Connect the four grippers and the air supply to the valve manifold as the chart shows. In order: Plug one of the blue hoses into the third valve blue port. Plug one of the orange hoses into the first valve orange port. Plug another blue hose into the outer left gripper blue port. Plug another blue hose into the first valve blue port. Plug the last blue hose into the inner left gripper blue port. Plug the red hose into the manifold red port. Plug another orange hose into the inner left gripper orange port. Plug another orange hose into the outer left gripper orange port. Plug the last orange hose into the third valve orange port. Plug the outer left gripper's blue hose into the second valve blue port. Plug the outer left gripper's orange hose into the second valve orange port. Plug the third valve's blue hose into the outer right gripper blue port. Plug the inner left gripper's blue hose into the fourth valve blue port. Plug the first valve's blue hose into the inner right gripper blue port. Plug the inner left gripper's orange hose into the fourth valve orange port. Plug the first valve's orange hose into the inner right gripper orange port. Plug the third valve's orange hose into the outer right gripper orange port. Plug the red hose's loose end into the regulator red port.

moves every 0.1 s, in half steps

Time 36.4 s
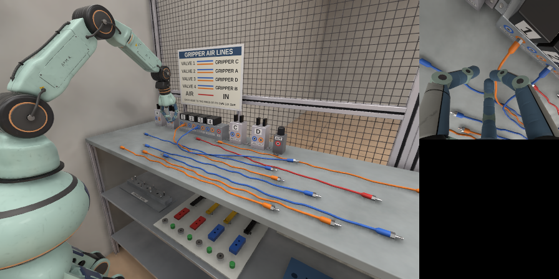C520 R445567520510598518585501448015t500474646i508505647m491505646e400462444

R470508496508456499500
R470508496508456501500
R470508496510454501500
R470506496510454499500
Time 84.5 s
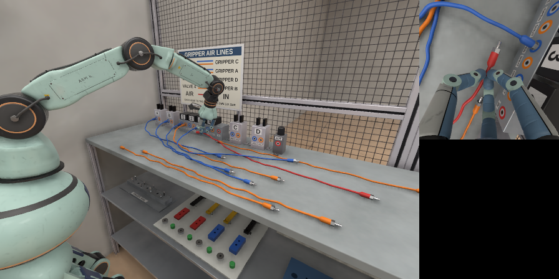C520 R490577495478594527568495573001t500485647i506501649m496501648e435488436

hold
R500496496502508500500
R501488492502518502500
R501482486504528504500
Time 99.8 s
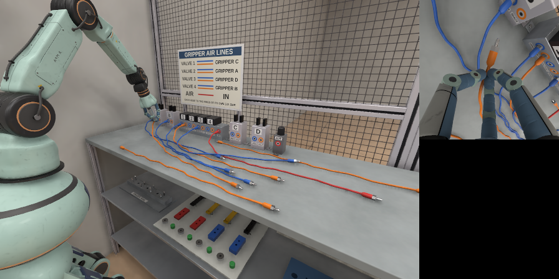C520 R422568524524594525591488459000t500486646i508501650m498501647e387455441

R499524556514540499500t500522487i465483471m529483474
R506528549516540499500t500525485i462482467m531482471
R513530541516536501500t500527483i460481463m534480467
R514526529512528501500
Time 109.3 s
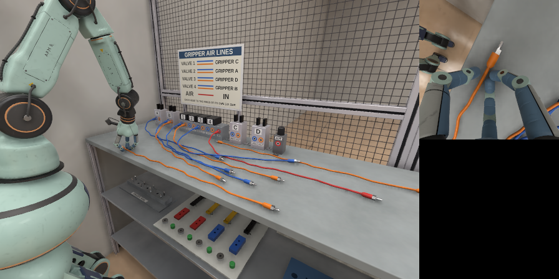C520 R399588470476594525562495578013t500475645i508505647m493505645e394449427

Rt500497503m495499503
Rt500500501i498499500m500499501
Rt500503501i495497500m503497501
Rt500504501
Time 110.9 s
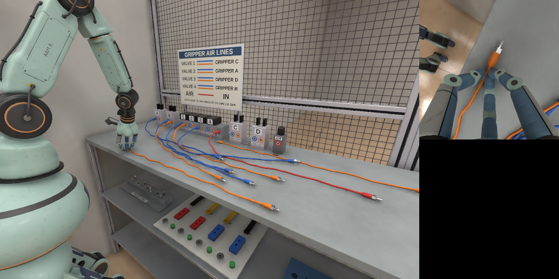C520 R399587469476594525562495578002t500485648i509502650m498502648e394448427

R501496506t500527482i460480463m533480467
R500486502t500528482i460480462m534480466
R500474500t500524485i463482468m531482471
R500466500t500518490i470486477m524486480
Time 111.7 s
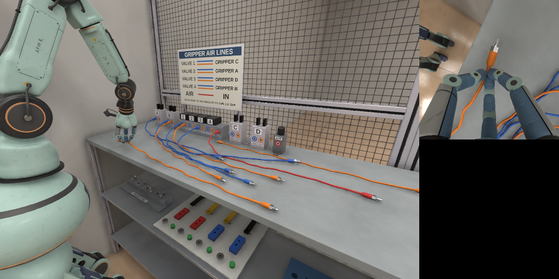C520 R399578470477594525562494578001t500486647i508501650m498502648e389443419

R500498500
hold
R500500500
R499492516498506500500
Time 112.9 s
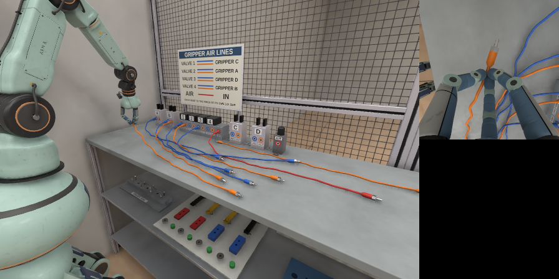C520 R399564503492597525593498536001t500486647i508501650m498502648e383445425

R496490574496544498500
R496498572498542496500i474489483m520488486
R496500572500542496500i475489483m519488486
R496504570504542496500t500515492i473488481m521487484
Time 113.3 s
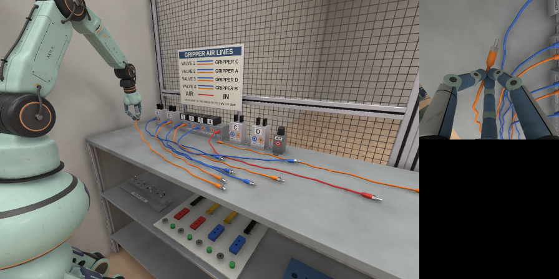C520 R398563518501597524600497508001t500486647i508501650m498502648e381450435

R496508570506542495500t500518490i470486477m524485480
R496510570506542495500t500521488i466484473m527484476
R496512570508542497500t500523486i464483469m530482472
R496516568510542495500t500526484i461482465m532481469
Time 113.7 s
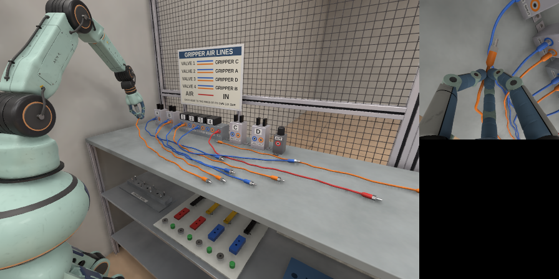C520 R398566535514596526596493473000t500486647i508501650m498502648e379457446

R496516568510542495500t500527482i460481462m534480466
R497518564510540495500
R501522560512540495500
R508528553513540493500t500527483
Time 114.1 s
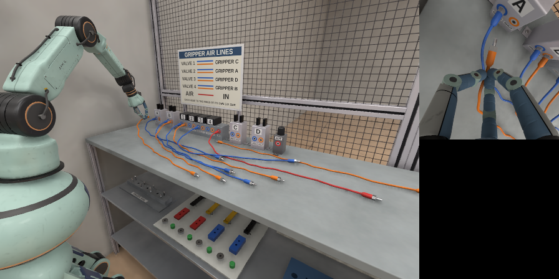C520 R398570549526593527583493444000t500487646i508500650m498502647e376466456

R512530543512538495500
R515528531512532495500
R514524521508524497500
R509514511504514498500t500526483i460481463m533480467
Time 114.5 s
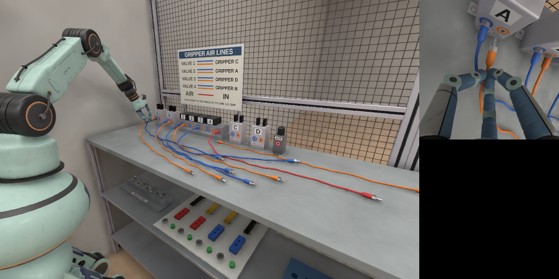C520 R402575555534590526569495427000t500487646i508500650m499502647e375475463

R504504504t500521488i466485473m527484476
R500500500502500498500t500515493i473489482m520488485
Rt500513494i475490484m518489487
hold
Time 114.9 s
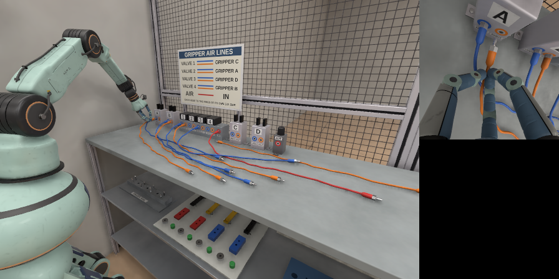C520 R402576556535590527568496427001t500486647i508501650m499502648e375476464

hold
R510506503498502502500
R519510508498504502500
hold
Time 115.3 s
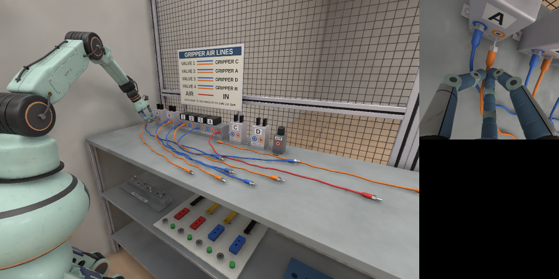C520 R404577557535590526567495425001t500486647i508501650m499502648e376478465

hold
R500500500
R500500500
hold
hold
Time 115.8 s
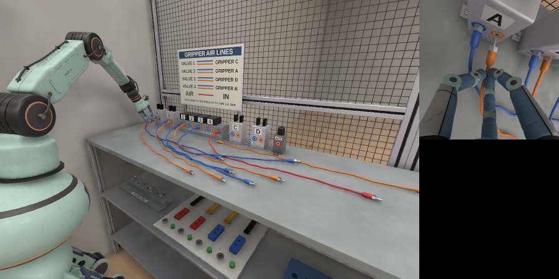C520 R404577557535590526567495426001t500486647i508501650m499502648e376478465

R502502502
R506504504
R508504505
R506504504
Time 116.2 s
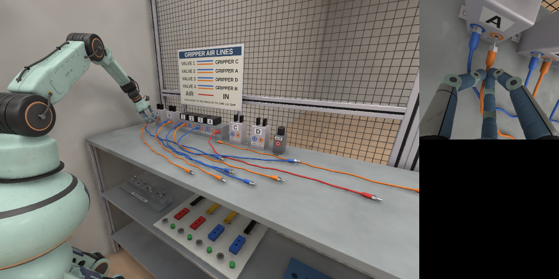C520 R405578557535590526567495426001t500486647i508501650m499502648e376479466

R504504504
R502504504
R504500504
R503498506
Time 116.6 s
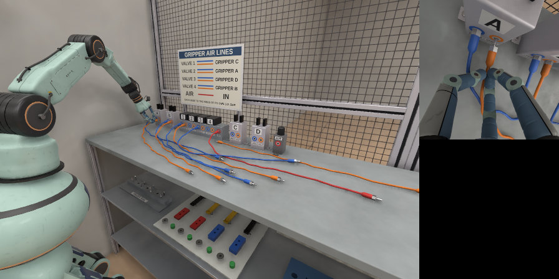C520 R406578558535590526567495426001t500486647i508501650m499502648e377480466

hold
R502500502
Rt500515492i473489482m520487485
hold
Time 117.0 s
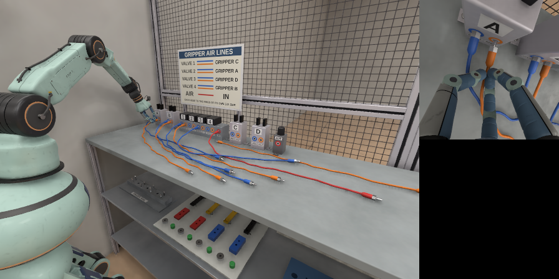C520 R406578559535590526567495426001t500486647i508501650m498502648e377480466

Rt500517490i470487478m523486481
R504500504t500520488i467485474m526484477
R507500509t500522487i464484471m528482474
R509500513t500525485i462482467m531481470
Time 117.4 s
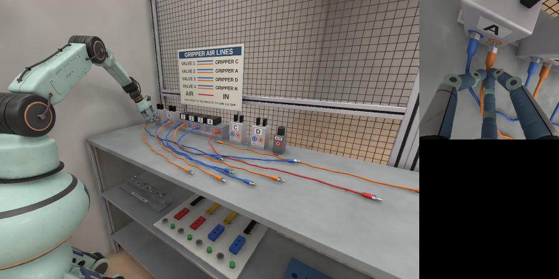C520 R407578559535590526567495426000t500486647i508500650m499502648e377481467

R513500515t500527482i459481462m533480466
R515500517
R516500519
R515502517
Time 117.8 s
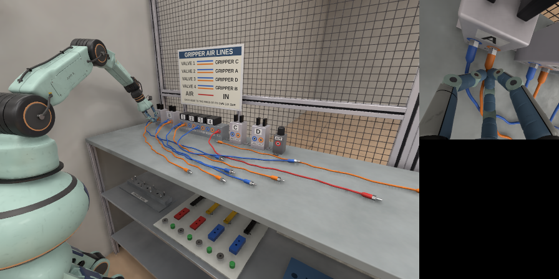C520 R408578561535590525567495426000t500487646i508500650m499502647e378484468

R511502513t500526483
R505500506i460481463
R502502500
R499502494
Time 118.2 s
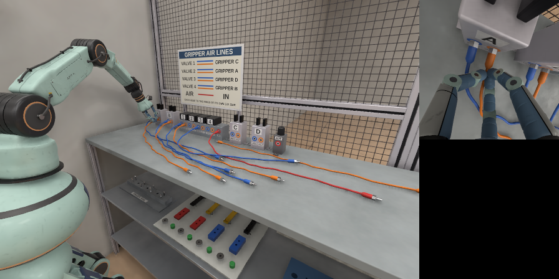C520 R408578562535590525567495426000t500487646i508500649m499502647e378483468

R495502490
R495502490
R497502494t500524485i462483467m530481471
Rt500525484i461482465m532481469
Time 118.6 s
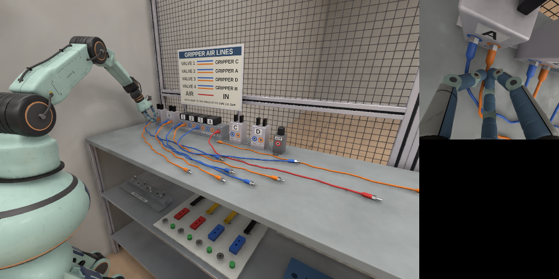C520 R408578560535590526567496426000t500487646i508500650m499502647e377481467

Rt500527483i460481463m533480467
hold
Rt500516490i467486474m525484477
Rt500487500i503507500m492503501
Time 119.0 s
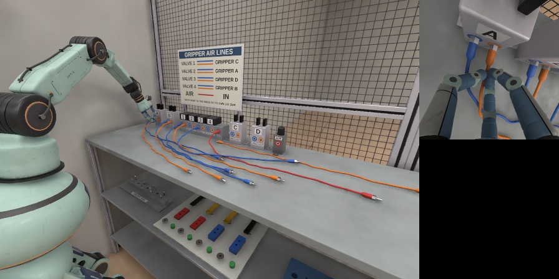C520 R408578560535590526567496426000t500486646i508500650m499502647e377481467

Ri504507500
Rm492504501
Ri499502498m496502500
Ri498499497
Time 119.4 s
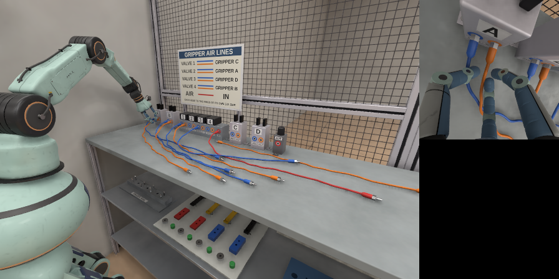C520 R407578560535590526567496426015t500474646i510506648m492505647e377481467

hold
hold
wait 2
R497480494
R491456487
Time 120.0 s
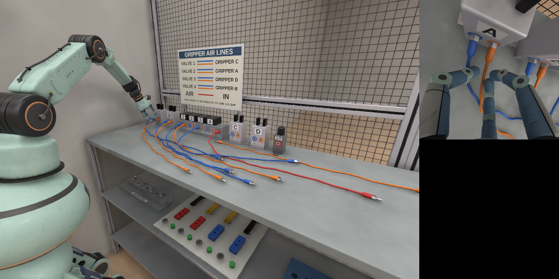C520 R407575559535590526567496426014t500474646i509505646m492505647e377480466

R484440479
R478438472
R476450470
R480470474
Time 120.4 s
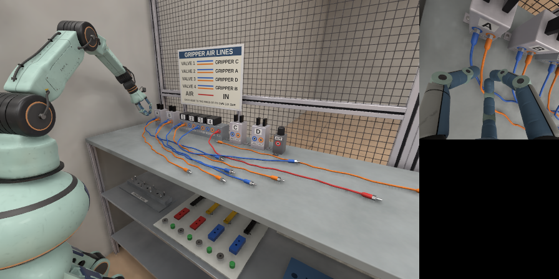C520 R403564554535590526567496426015t500474646i509505646m492505647e375470459

R489486485
hold
hold
hold
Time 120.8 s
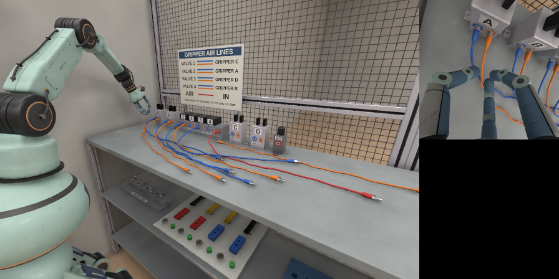C520 R401562552535590526567496426015t500474646i509505646m492505647e374468458

hold
B500497500
B500492500
B500487500
R502500496 B500481500
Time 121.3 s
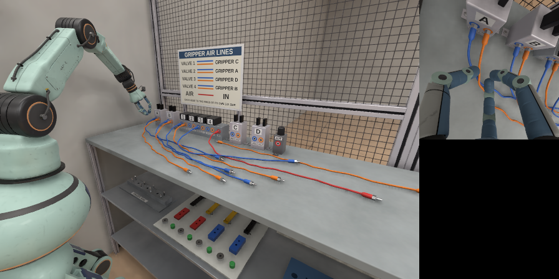C520 R403562550535590526567495425015t500474646i509505646m492505647e377468456

R500500498 B499476500
B499472500
B499469499
B499467499
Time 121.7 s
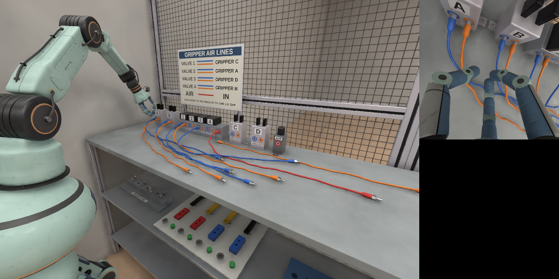C520 R411562543535590526567495425015t500474646i509505646m492505647e386468448

B499466500
B499465500
B499465500
B500466500
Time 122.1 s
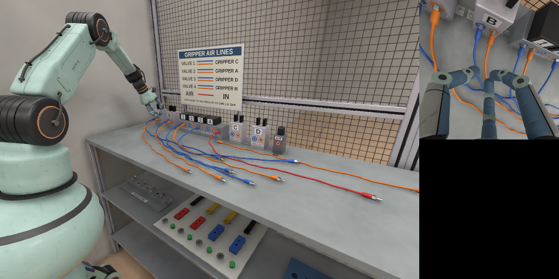C520 R425562532535590526566495425015t500474646i509505646m492505647e398468438

B500468500
B499470500
B499474500
B499479500
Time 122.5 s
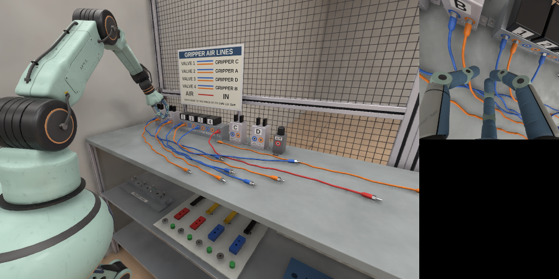C520 R434562525535590526566496425015t500474646i509505646m492505647e408468430

B500484500
B500489500
hold
hold
